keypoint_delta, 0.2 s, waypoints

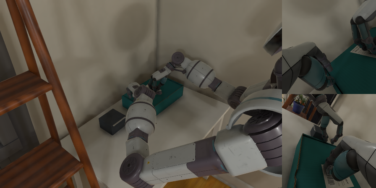R 80 893 1277, -24 97 -9, -90 -26 -36, 0, tips 19 56 150, 32 63 154, 5 63 154. L -58 881 1185, -17 92 36, 43 40 -81, 16, tips 21 -40 153, 29 -76 155, 6 -76 154. Base. Camera 999, -1 58 81, 100 1 0

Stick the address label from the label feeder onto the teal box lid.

R497502498500500499500500499t505515494i498486494m501493497 L499504501502502495498498503t500505501i500500500m500500500 B500500500
